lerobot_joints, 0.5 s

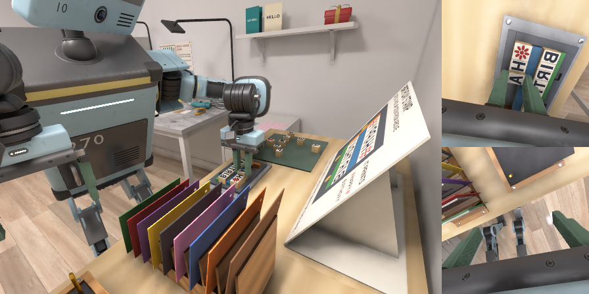R joints 134 43 -85 123 105 -96 82, 406 -159 161, -1 0 -100, 0 -100 0, 110. L joints 95 59 -63 127 82 -101 -13, 414 264 48, 1 0 -100, -98 -22 -1, 23. Torso joints 341. Base. Camera 785 -124 366, -70 59 -41, 67 74 -7
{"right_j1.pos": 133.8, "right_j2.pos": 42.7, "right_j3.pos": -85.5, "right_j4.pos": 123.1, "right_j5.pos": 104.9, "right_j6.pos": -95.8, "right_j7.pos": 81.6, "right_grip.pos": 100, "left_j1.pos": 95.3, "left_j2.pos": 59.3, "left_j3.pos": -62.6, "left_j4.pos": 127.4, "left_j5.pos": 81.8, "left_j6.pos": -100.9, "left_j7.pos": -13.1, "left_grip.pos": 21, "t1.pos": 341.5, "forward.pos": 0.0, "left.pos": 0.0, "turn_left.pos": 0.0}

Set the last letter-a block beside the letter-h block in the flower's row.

{"right_j1.pos": 133.8, "right_j2.pos": 42.7, "right_j3.pos": -85.5, "right_j4.pos": 123.1, "right_j5.pos": 104.9, "right_j6.pos": -95.8, "right_j7.pos": 81.6, "right_grip.pos": 100, "left_j1.pos": 94.4, "left_j2.pos": 59.3, "left_j3.pos": -63.1, "left_j4.pos": 127.2, "left_j5.pos": 80.8, "left_j6.pos": -100.0, "left_j7.pos": -13.5, "left_grip.pos": 30, "t1.pos": 341.5, "forward.pos": 0.0, "left.pos": 0.0, "turn_left.pos": 0.0}
